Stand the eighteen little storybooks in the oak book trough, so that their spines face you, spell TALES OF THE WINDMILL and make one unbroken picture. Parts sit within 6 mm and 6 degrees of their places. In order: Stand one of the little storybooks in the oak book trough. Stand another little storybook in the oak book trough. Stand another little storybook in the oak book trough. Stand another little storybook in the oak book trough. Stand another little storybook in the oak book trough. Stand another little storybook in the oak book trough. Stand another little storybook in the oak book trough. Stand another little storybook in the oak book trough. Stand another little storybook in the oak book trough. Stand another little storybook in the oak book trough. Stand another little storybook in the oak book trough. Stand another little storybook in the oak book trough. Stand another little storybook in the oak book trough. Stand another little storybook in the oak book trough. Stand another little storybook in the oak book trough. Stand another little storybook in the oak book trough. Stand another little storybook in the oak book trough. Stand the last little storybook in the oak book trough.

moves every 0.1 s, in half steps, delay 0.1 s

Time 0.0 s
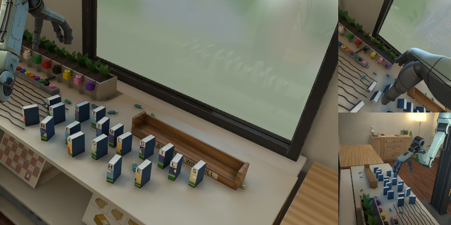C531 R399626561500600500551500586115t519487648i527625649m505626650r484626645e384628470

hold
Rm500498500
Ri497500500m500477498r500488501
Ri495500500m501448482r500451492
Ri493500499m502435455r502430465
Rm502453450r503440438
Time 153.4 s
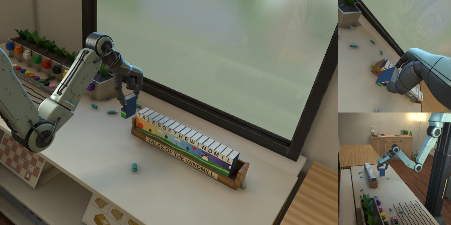C531 R485657525520597485560500580033t519521649i520592650m508554576r487551568e419655453

R597494455
R597494457500498498500
R597494457
R597496455
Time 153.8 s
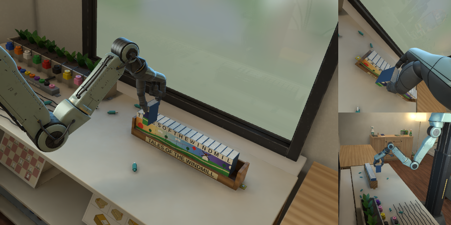C531 R510656514520597485559500581033t519521649i520592650m508554576r487551568e433651452

R597496455500500500500
R597496457
R597496457
R597498457
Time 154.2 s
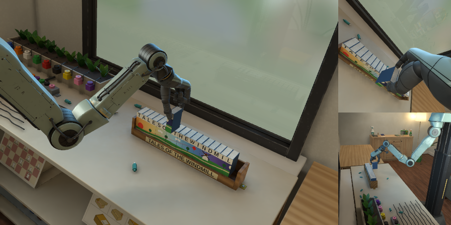C531 R529655505519597485559501581033t519521649i520592650m508554576r487551568e443647450

R597498455
R595498455502498498500
R597500457
R597500457
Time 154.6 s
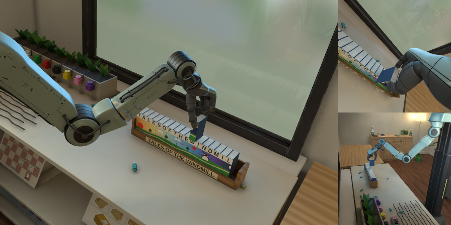C531 R553655494519597486558500581033t519521649i520592650m508554576r487551568e459637447

R597500457
R595502457
R591504460
R586504462
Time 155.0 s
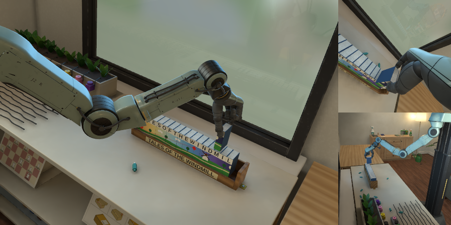C531 R572656485519597486558500581033t519521649i520592650m508554576r487551568e470628444

R567504471
R546504480
R523504493
R506500499
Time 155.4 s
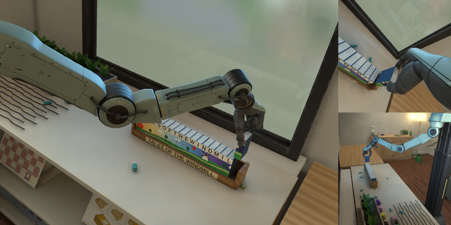C531 R588657478519597486558500581033t519521649i520592650m508554576r487551568e481615441

hold
hold
hold
hold
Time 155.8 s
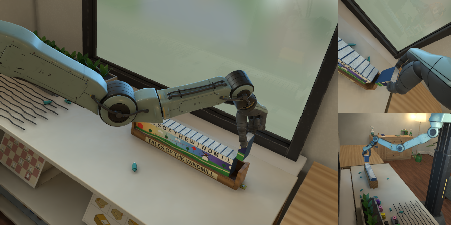C531 R589657478520597486558500581033t519521649i520592650m508554576r487551568e480615441

R498516502
R495532505498500502500
R493536505
R494530503
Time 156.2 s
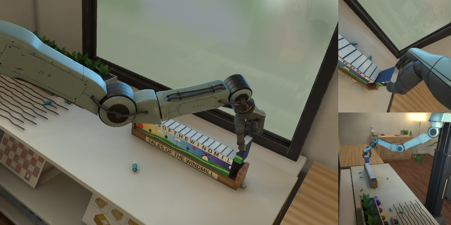C531 R588663479519597485558501581033t519521649i520592650m508554576r487551568e480616441

R496524503
R498520502
R498518502
R498518500
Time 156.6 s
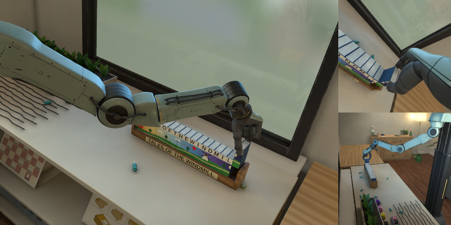C531 R587668479519597485558501581033t519521649i520592650m508554576r487551568e479617441

R500524500502500500500
R500532500
R500538500502500498500
R502538502t502518497
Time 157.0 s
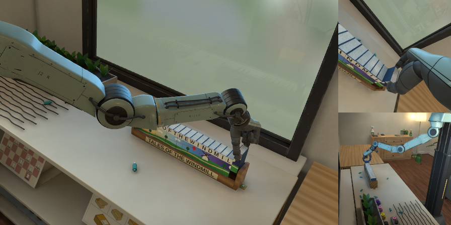C531 R587674479519597486558500581033t519521649i520592650m508554576r487551568e479618441

R500532502
R500524502
R500518502
R500512502498500500500
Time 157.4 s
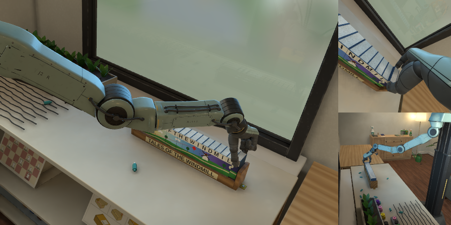C531 R588681480520597487558499581033t520521649i520592650m508554576r487551568e479618441

hold
hold
hold
R500500498t501514498i501487499
R498502500t500505500i500496500
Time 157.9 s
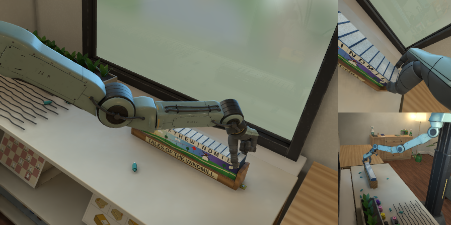C531 R588682480520597486558500581033t520521649i520592650m508554576r487551568e479617442

R498502500498500500500t500499500i500501500
R498500500
R500492500t500499500
R498478498t500499500i501500500
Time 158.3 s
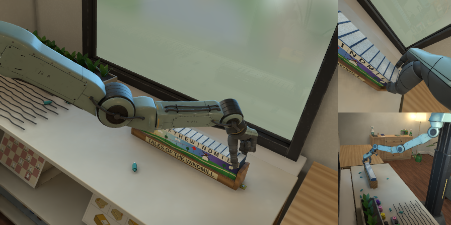C531 R587682480520597485558501581036t520520649i520595650m508554576r487551568e479617442

R492456489t500497500i500502500
R485440478t500492500i500507500m500499504r500499503
R473438463t500490500i499510500m500499508r500498507
R463444450t500491500i500509500m500498509r500497508
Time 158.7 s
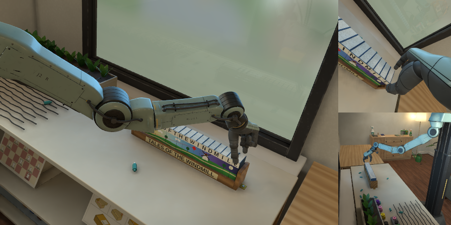C531 R586673477520597485558501581040t520516649i520597650m508553577r487551568e477621440

R458454439i500504500m500500507r500498508
R453462432i500501500m500500505
R455476433m500501504r500500503
R465488448
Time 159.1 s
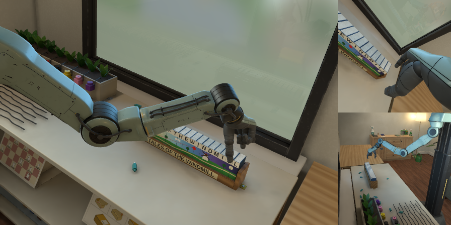C531 R576662463521597485558500581052t520507649i520605650m508552587r487548578e468632432

R478496471r500500501
R492498487
R498500498
hold
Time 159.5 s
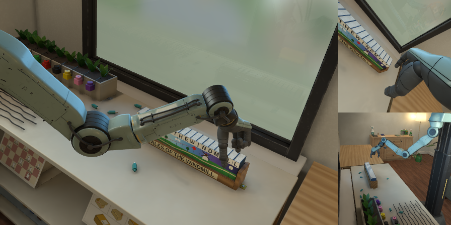C531 R572661457520597485558500581053t520507649i520605650m508553589r487548579e466634430

R500500500
hold
hold
hold
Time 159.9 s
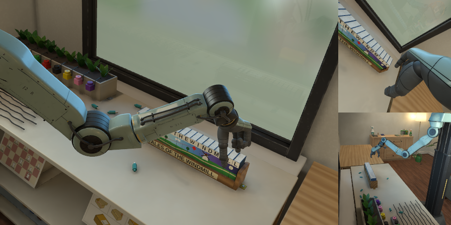C531 R572661457520597485558501581053t520507649i520605650m508553589r487548579e466634430

hold
hold
hold
hold
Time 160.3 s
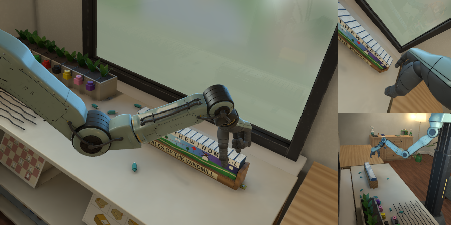C531 R572661457520597485558501581053t520507649i520605650m508553589r487548579e467634430

done
